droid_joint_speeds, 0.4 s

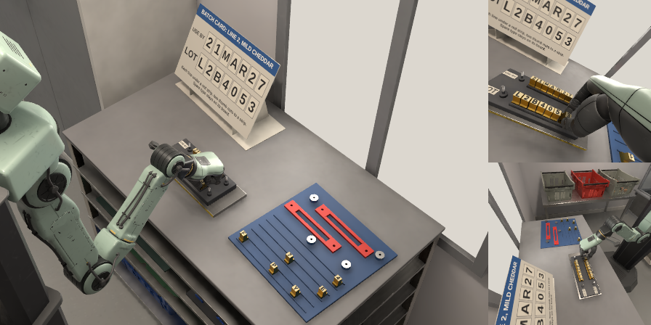R joints 18 1 126 -1 -87 16, 543 -121 849, 11 12 -99, 86 -51 3, 1, tips 20 42 148, 22 70 150, 8 54 77, -13 51 68. Torso joints 587. Camera -517 -743 2249, 62 28 -73, 42 -91 0

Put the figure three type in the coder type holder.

[-0.28, 0.03, -0.05, -0.46, -0.05, 0.00, 1.00, 0.000, 0.000, 0.000, 0.000, 0.000, 0.000, 0.000, 0.000, 0.000, 0.000, 0.000, 0.000, 0.000]
